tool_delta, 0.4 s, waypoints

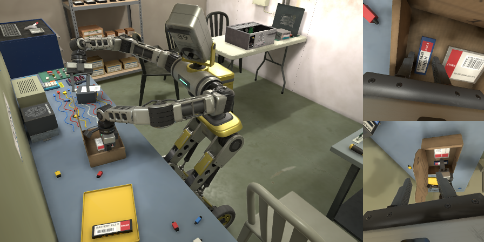R -462 575 1114, 7 82 -57, 89 21 41, 53. L -324 797 925, -9 99 -5, -42 0 91, 39. Base. Camera 815, 1 56 83, 100 -1 0

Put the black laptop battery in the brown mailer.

R500500500500500500500 L502492432500500500500 B500500499
